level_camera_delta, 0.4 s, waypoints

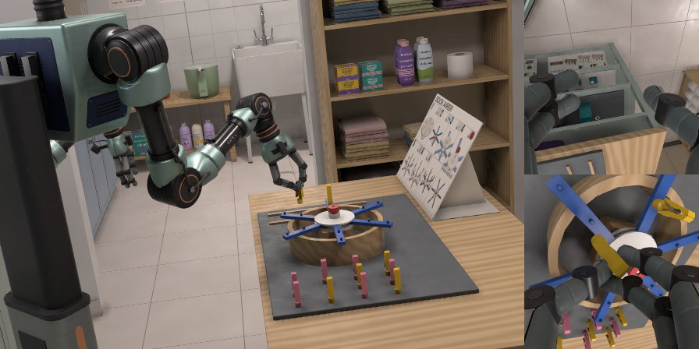R 21 606 1797, 37 93 1, 84 -35 42, 0, tips 0 -7 143, 12 12 147, -12 -3 141. L -465 615 2076, 16 97 19, 4 -20 98, 54, tips 0 36 145, 12 -35 147, -12 -35 146. Base. Camera 789, -4 30 95, 99 12 0

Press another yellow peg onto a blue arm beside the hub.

R500510508501499499500t500524486i500471484m500487492 L501500499500500500501t500500500i500500500m500500500 B500500500
